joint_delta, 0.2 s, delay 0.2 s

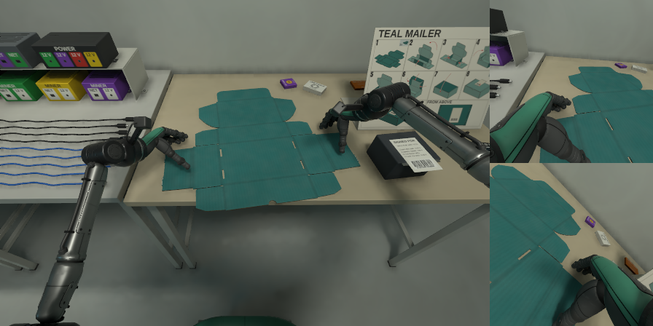R joints 59 43 -52 73 57 -57 8, 645 -274 807, -5 -1 -100, 97 24 -5, 96, tips 15 -12 123, 21 106 124, 4 106 125, -13 107 122, -28 104 102. L joints 17 15 0 100 38 -59 28, 578 175 817, 17 -65 -74, -97 -24 -1, 96, tips 15 12 123, 21 -106 124, 4 -106 125, -13 -107 122, -28 -104 102. Torso joints 232. Base. Head 0 42. Camera 142 0 1279, 64 0 -77, 0 -100 0

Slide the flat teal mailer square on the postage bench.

R496497499495498506499500t500500500m500500500r500500500 L497499499495501507495500 B500500500 E501500
